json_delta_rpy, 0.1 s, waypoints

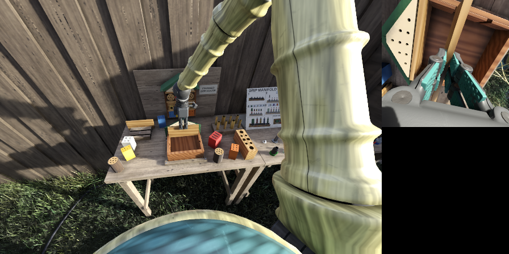R 702 -134 156, -1 1 -100, -99 15 1, 9. Base. Camera 130 -23 669, 72 -20 -67, -27 -96 0

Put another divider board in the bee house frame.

{"arm": {"position": {"x": 0.0, "y": -0.2, "z": -43.3}, "rotation": {"roll": -0.3, "pitch": 0.2, "yaw": 0.1}, "grip": 0.00}}
